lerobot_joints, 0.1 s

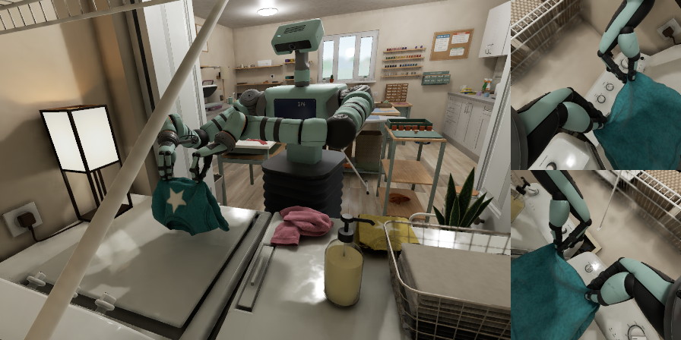R joints 51 38 -24 89 76 -64 15, 619 -133 212, 33 25 -91, 71 57 41, 0, tips 13 33 105, 17 45 106, 4 46 105. L joints 80 26 -67 90 49 -91 102, 588 -38 212, 41 -3 -91, -91 12 -41, 0, tips 10 -37 104, 18 -39 105, 3 -49 105. Torso joints 345. Base. Camera 1011 471 470, -75 -56 -35, -58 82 -6
{"right_j1.pos": 50.7, "right_j2.pos": 38.4, "right_j3.pos": -24.1, "right_j4.pos": 88.8, "right_j5.pos": 75.9, "right_j6.pos": -63.7, "right_j7.pos": 15.0, "right_grip.pos": 0, "right_thumb_x.pos": 12.9, "right_thumb_y.pos": 33.0, "right_thumb_z.pos": 105.0, "right_index_x.pos": 17.2, "right_index_y.pos": 44.8, "right_index_z.pos": 106.2, "right_middle_x.pos": 3.6, "right_middle_y.pos": 46.0, "right_middle_z.pos": 104.9, "left_j1.pos": 79.9, "left_j2.pos": 25.8, "left_j3.pos": -66.8, "left_j4.pos": 90.0, "left_j5.pos": 48.9, "left_j6.pos": -90.6, "left_j7.pos": 102.5, "left_grip.pos": 0, "left_thumb_x.pos": 9.5, "left_thumb_y.pos": -37.0, "left_thumb_z.pos": 104.4, "left_index_x.pos": 18.5, "left_index_y.pos": -39.0, "left_index_z.pos": 104.5, "left_middle_x.pos": 3.2, "left_middle_y.pos": -48.9, "left_middle_z.pos": 105.4, "t1.pos": 344.9, "forward.pos": 0.0, "left.pos": 0.0, "turn_left.pos": 0.0}

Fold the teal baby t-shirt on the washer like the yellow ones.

{"right_j1.pos": 50.7, "right_j2.pos": 38.4, "right_j3.pos": -24.1, "right_j4.pos": 88.9, "right_j5.pos": 75.9, "right_j6.pos": -63.7, "right_j7.pos": 15.0, "right_grip.pos": 0, "right_thumb_x.pos": 15.4, "right_thumb_y.pos": 56.6, "right_thumb_z.pos": 93.9, "right_index_x.pos": 16.1, "right_index_y.pos": 25.8, "right_index_z.pos": 97.8, "right_middle_x.pos": 3.4, "right_middle_y.pos": 39.5, "right_middle_z.pos": 101.2, "left_j1.pos": 79.9, "left_j2.pos": 25.8, "left_j3.pos": -66.8, "left_j4.pos": 90.0, "left_j5.pos": 48.9, "left_j6.pos": -90.6, "left_j7.pos": 102.5, "left_grip.pos": 0, "left_thumb_x.pos": 15.1, "left_thumb_y.pos": -58.7, "left_thumb_z.pos": 94.0, "left_index_x.pos": 15.2, "left_index_y.pos": -24.7, "left_index_z.pos": 97.2, "left_middle_x.pos": 3.8, "left_middle_y.pos": -40.6, "left_middle_z.pos": 101.4, "t1.pos": 344.9, "forward.pos": 0.0, "left.pos": 0.0, "turn_left.pos": 0.0}
